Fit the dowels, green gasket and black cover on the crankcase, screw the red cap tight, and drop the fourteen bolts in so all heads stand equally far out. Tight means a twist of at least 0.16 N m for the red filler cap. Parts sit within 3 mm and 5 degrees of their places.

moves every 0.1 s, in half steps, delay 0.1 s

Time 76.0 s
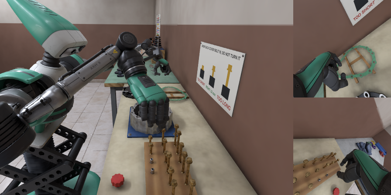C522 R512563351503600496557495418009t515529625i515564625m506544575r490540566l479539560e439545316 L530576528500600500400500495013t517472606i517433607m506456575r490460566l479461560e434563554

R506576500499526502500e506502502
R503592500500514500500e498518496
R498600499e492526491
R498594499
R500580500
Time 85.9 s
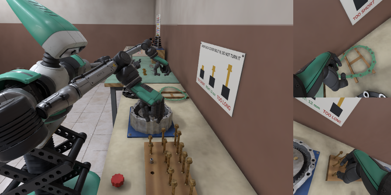C522 R511575381504600498592495462010t515529624i515565626m507544574r490540566l478539559e442545318 L530576528500600500400500495013t517472606i517433607m506456575r490460566l479461560e434563554

R497500416500540500500e476506485
R498516422499538502500e479514485
R497538435499532502500e480516486
R499558455499522502500e483518489
R499568476498512499500
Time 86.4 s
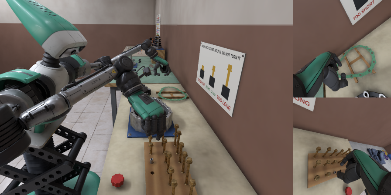C522 R511580362503600497576496435010t515529624i515565626m507544574r490540566l478539559e436548314 L530576528500600500400500495013t517472606i517433607m506456575r490460566l479461560e434563554

R499566492498504499500
R498560499
R499540502
R499520502
hold
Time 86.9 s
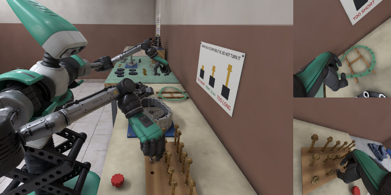C522 R511594360503600496574495433010t515529624i515565626m507544574r490540566l478539559e435552313 L530576528500600500400500495013t517472606i517433607m506456575r490460566l479461560e434563554

hold
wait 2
R498508499
R496516499
R496514499
hold
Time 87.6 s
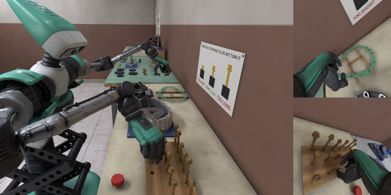C522 R511597360503600496574495433010t515529624i515565626m507544574r490540566l478539559e435553313 L530576528500600500400500495013t517472606i517433607m506456575r490460566l479461560e434563554

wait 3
Rt500504501i501493500
hold
Rt500504500i501493499
Rt499506500i500493500
Rt500506500
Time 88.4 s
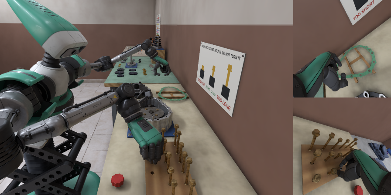C522 R511597360503600496574495433002t515533625i516557626m507544574r490540566l478539559e435553313 L530576528500600500400500495013t517472606i517433607m506456575r490460566l479461560e434563554

Rt500501500
Rt501504498i501494497r500500499
Rt501507497i502491496m500500497r500500497l501500497
Rt501509497i501493497
Rt501511497i502491497m500500497r500500497
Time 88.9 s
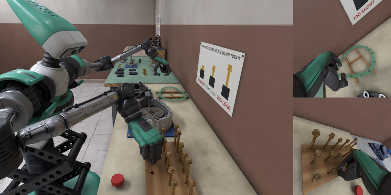C522 R511597360503600496574495433000t515534625i516555626m507544572r490540564l479539558e435553313 L530576528500600500400500495013t517472606i517433607m506456575r490460566l479461560e434563554

Rm500500497r500500497l501501498
Rt501509498m500500497l501501498
Ri501490497m500500497r500500497l500500498
R500498500m500500497r500501497l500500498
R500486500
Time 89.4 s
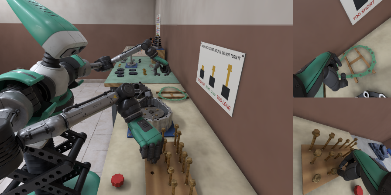C522 R511597360503600496574495433000t515535625i517555626m507544568r490540560l479540554e435553313 L530576528500600500400500495013t517472606i517433607m506456575r490460566l479461560e434563554

R500470500m500500497l500501498
R500450500
R499434502m500501499r500501499l500501499
R498414512500496500500e512468508
R500404528500492500500
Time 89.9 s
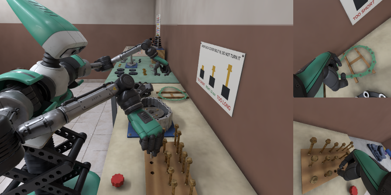C522 R511586360503600496574495433000t515535625i516555626m507544564r490541558l478541552e435549314 L530576528500600500400500495013t517472606i517433607m506456575r490460566l479461560e434563554

R500424562500482500500
R499458594500474500500
R500484615500468500500
R500496618500468500500e555478544
R499500619502468501500e554476548
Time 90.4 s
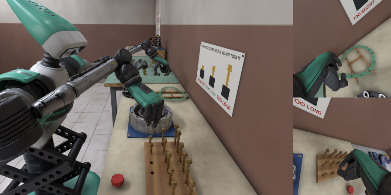C522 R511573380504600497586495449000t515535625i516555626m507545565r490541558l478541552e447542322 L530576528500600500400500495013t517472606i517433607m506456575r490460566l479461560e434563554

R498500617500468500500e550474550
R500498618500466500500
R500500618500466500500
R499500619503466500500
R497500618503468500500e544486566
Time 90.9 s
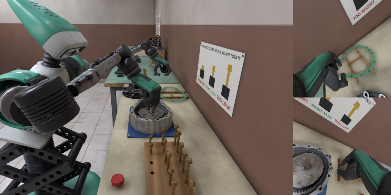C522 R510573410504600497597495475000t515535625i516555626m507545565r490541558l478541552e460537337 L530576528500600500400500495013t517472606i517433607m506456575r490460566l479461560e434564554

R498498617501468498500e540486570
R498498617501466498500e537488574
R500502618501466498500e535496574
R500498618501466498500e530498576
R498498617500468500500e527496580
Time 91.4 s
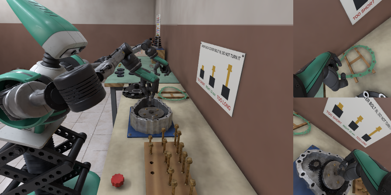C522 R510573439505600499600495503000t515535625i516555626m507545565r490541558l478541552e469535356 L530576528500600500400500495013t517472606i517433607m506456575r490460566l479461560e434563554

R500500615502468501500e522500582
R500514608503470500500e519508576
R501528592501474498500e515516560
R501540558501482498500
R501542527
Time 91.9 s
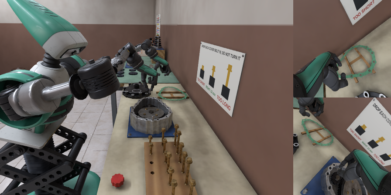C522 R509576466504600500596496528000t515535625i516555626m507545565r490541558l478541552e473537374 L530576528500600500400500495013t517472606i517433607m506456575r490460566l479461560e434563554

R500532506
hold
Rt502510497r499501500
hold
hold
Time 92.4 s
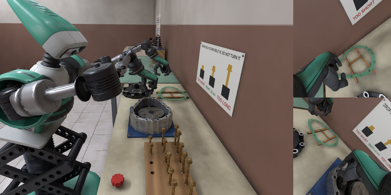C522 R509582468504600501595496530000t515535625i516555626m507545565r490542558l478541552e474539374 L530576528500600500400500495013t517472606i517433607m506456575r490460566l479461560e434563554

hold
R498500499
R498502499
R498504499
R498504499
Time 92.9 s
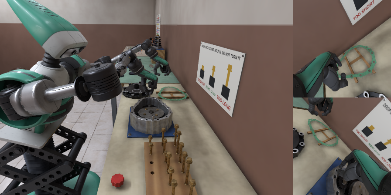C522 R509582468504600501595496530000t515535625i516555626m507545565r490542558l478541552e474539374 L530576528500600500400500495013t517472606i517433607m506456575r490460566l479461560e434563554

R498504499
R500506500
R500506500
R500504500
hold
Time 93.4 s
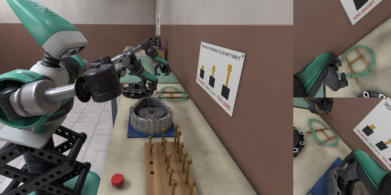C522 R509583468504600501595495530000t515535625i516555626m507545565r490542558l478541552e474540374 L530576528500600500400500495013t517472606i517433607m506456575r490460566l479461560e434563554

R500502500
hold
hold
hold
Rt501505499i501495499
Rt500499500i500499500
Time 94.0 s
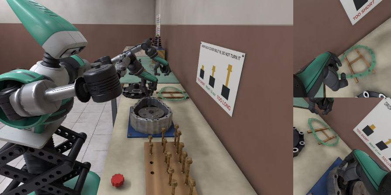C522 R509583467504600501595496530000t515535625i516555626m507545565r490542558l478541552e474540374 L530576528500600500400500495013t517472606i517433607m506456575r490460566l479461560e434563554

Ri500501500
Rt500498500i500501500
Rt500498500i500502500
Rt500497500i499503500
Rt500494500i499508499m500499504r500499502l500499502
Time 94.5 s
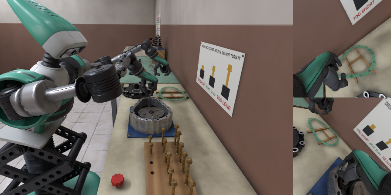C522 R509584468504600501595496530004t515532625i516557627m507545565r490542558l478541552e474540374 L530576528500600500400500495013t517472606i517433607m506456575r490460566l479461560e434563554

Rt500496500i499507499m500499505r500498504l500499504
Rt500499499m500501504r501497504l500499503
Rm499500505r501498504
Rt500501500m499499504r500500502l501500502
Rm500499504r500500502
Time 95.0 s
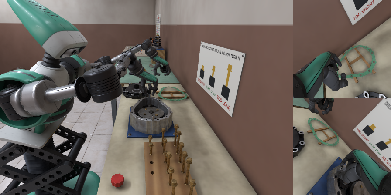C522 R509584468504600501595496530010t515529624i515565626m506544571r491539563l478540556e474540374 L530576528500600500400500495013t517472606i517433607m506456575r490460566l479461560e434563554

Rr500500502
Ri500499500m500500501r500500502l500500502
hold
Rr500501501
R498492499l500499501
R498482499
R500470500
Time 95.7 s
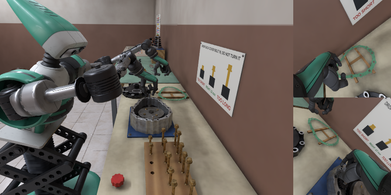C522 R509583467504600501595496530009t515529625i515564626m506543574r490540566l478539559e474539374 L530576528500600500400500495013t517472606i517433607m506456575r490460566l479461560e434563554

R500466500
R500472500
hold
hold
hold
